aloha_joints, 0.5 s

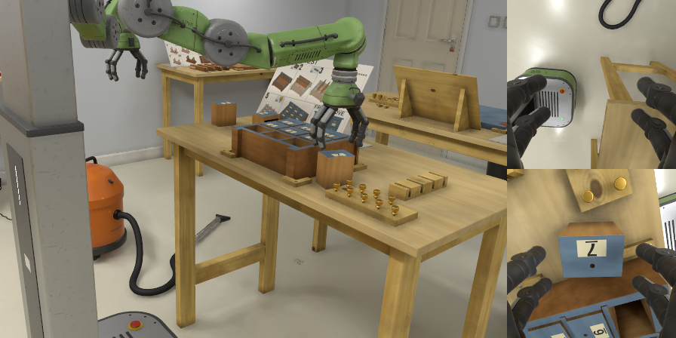R joints 19 -8 66 41 137 123 -44, 501 -342 116, 0 0 -100, -95 31 0, 87, tips 18 -52 146, 18 51 147, -18 51 147, -18 -51 147. L joints 52 -19 70 61 120 148 -108, 325 511 176, 0 0 -100, 100 6 0, 87, tips 18 51 146, 18 -51 147, -18 -51 147, -18 51 146. Torso joints 814. Base. Camera -399 -1126 435, 59 74 -32, 79 -62 4
[0.911, -0.323, 1.224, 1.065, 2.098, 2.578, -1.893, 0.69, 0.018, 0.051, 0.146, 0.018, -0.051, 0.147, -0.018, -0.051, 0.147, -0.018, 0.051, 0.146, 0.333, -0.146, 1.156, 0.722, 2.398, 2.150, -0.760, 0.69, 0.018, -0.052, 0.146, 0.018, 0.051, 0.147, -0.018, 0.051, 0.147, -0.018, -0.051, 0.147, 0.814, 0.000, 0.000, 0.000]

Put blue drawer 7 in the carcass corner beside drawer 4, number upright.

[0.911, -0.324, 1.224, 1.065, 2.098, 2.579, -1.893, 0.69, 0.018, 0.052, 0.146, 0.018, -0.052, 0.147, -0.018, -0.052, 0.147, -0.018, 0.052, 0.146, 0.331, -0.130, 1.075, 0.732, 2.446, 2.065, -0.707, 0.69, 0.018, -0.052, 0.146, 0.018, 0.051, 0.147, -0.018, 0.051, 0.147, -0.018, -0.051, 0.147, 0.814, 0.000, 0.000, 0.000]
